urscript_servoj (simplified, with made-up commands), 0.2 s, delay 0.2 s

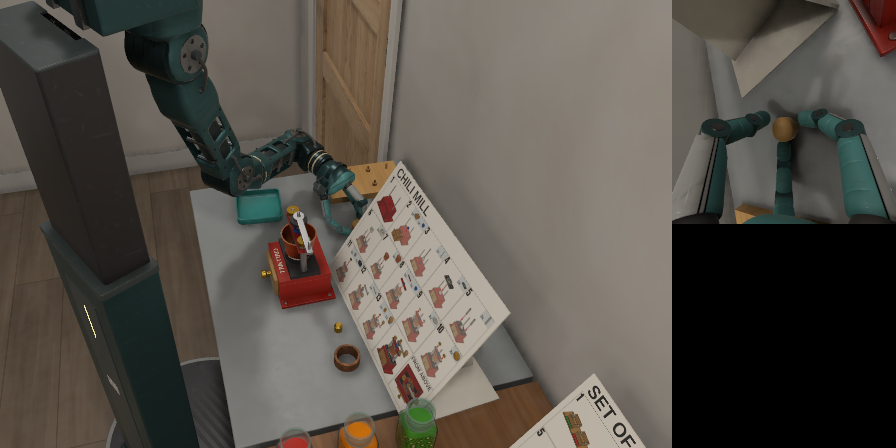R joints -16 13 66 -81 -102 -78, 437 -111 24, 3 -69 -72, -4 72 -69, 39, tips 0 -28 153, 24 14 153, -24 14 152. Torso joints 735. Base. Camera -379 -867 1025, 52 53 -67, 73 -68 3
servoj([-0.2810, 0.2286, 1.1542, -1.4213, -1.7789, -1.3618])
rq_move(188)
set_thumb([0.000, -0.028, 0.153])
set_index([0.024, 0.014, 0.153])
set_middle([-0.024, 0.014, 0.152])
set_torso([0.735])
set_base([0.000, 0.000, 0.0000])

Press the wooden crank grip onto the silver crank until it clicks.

servoj([-0.3270, 0.2334, 1.2541, -1.4345, -1.8383, -1.4624])
rq_move(187)
set_index([0.025, 0.014, 0.153])
set_base([0.000, 0.000, 0.0006])
